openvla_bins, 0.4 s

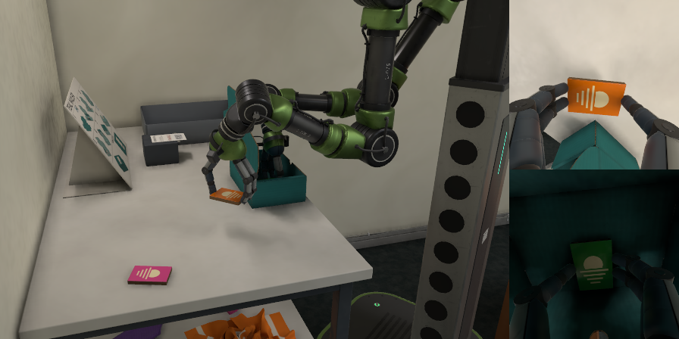R 53 29 1392, 0 92 39, -29 -38 88, 51, tips 0 -35 145, 12 33 146, -12 33 146. L -59 54 1111, 3 93 36, -88 -15 45, 75, tips 0 48 145, 12 -44 147, -12 -44 147. Base. Camera 1375, 0 -93 -38

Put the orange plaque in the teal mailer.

128 129 128 128 128 128 104 128 122 129 128 133 129 128 132 128 128 128 128 128 128 128 122 128 128 128 128 128 128 128 128 128 128 128 128
